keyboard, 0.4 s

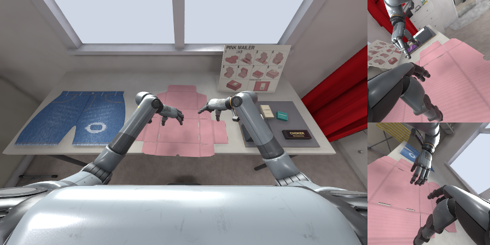R 145 575 405, -14 99 7, -89 -15 44, 68, tips 17 -11 122, 29 103 124, 6 44 75, -13 41 67. L -67 613 376, 1 100 -1, -99 1 -15, 88, tips 17 6 123, 28 -99 125, 6 -99 125, -17 -99 121. Base. Camera 666, 0 85 52, 100 0 0

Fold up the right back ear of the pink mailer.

R> d5 f8 w14 q3 x13 thumb 0 3 0 index 0 -3 -1 middle 0 -1 0 ring 0 -1 0 L> f24
